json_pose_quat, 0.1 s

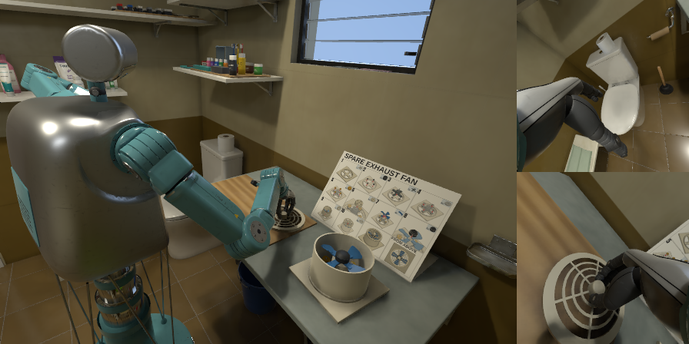R 555 -274 36, 0 0 -100, 100 -5 0, 26, tips 15 24 125, 24 65 126, 6 65 125. L 366 446 157, 0 0 -100, -91 -42 0, 96, tips 15 12 123, 21 -106 124, 4 -106 125. Base. Camera -194 -767 627, 69 59 -42, 66 -75 4
{"right": {"position": [0.555, -0.274, 0.036], "rotation": [0.000, -0.724, -0.690, 0.001], "gripper": 0.026, "thumb": [0.015, 0.024, 0.125], "index": [0.024, 0.065, 0.126], "middle": [0.006, 0.065, 0.125]}, "left": {"position": [0.366, 0.446, 0.157], "rotation": [0.001, 0.844, -0.537, 0.001], "gripper": 0.096, "thumb": [0.015, 0.012, 0.123], "index": [0.021, -0.106, 0.124], "middle": [0.004, -0.106, 0.125]}, "base": [0.000, 0.000, 0.000]}

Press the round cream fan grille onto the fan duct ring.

{"right": {"position": [0.555, -0.274, 0.038], "gripper": 0.023, "thumb": [0.015, 0.027, 0.124], "index": [0.024, 0.064, 0.125], "middle": [0.006, 0.061, 0.125]}}
